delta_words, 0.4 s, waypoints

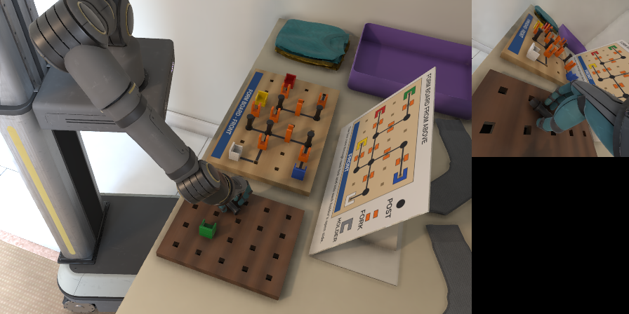R 34 776 530, -2 100 3, 76 0 65, 28, tips 12 19 105, 18 59 105, 3 60 105. Base. Camera 1573, 4 76 65, 100 -6 0

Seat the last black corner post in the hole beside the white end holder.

R right 3 up 3 near 3 tipaway 13 ccw 1 tipleft 13 open 1t500500500i500500500m500500500 B500500500
